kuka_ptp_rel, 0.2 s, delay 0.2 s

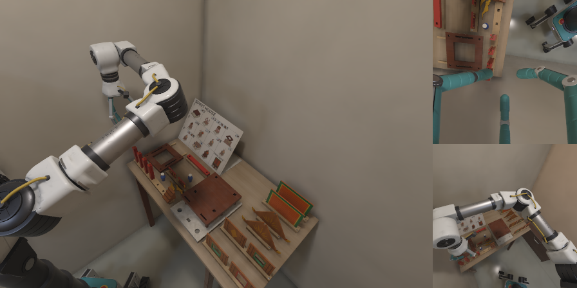R joints 113 43 -108 88 -74 89 108, 545 -185 414, 0 0 -100, -41 91 0, 42, tips 0 -28 199, 23 14 200, -24 14 200. Torso joints 507. Base. Camera -194 -585 1037, 72 -1 -69, 5 -100 7

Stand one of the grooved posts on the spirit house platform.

PTP_REL {A1 -3.98, A2 1.56, A3 -0.90, A4 0.25, A5 -2.93, A6 -3.72, A7 -4.90}
GRIP(41.9)
